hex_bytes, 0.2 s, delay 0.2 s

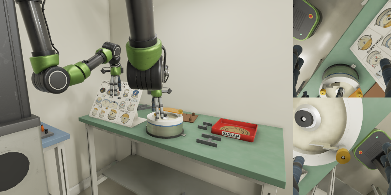R 50 273 914, 1 100 -3, 19 -3 -98, 126, tips 0 -75 145, 12 75 146, -12 74 146. L -172 166 994, 0 100 0, 9 0 100, 126, tips 0 75 145, 12 -74 147, -12 -74 146. Base. Camera 409, 0 20 98, 100 1 0

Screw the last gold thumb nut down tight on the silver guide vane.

89389D727800800800012800800800800800800800800800800800800800800800000800800800800800800800800800800800800
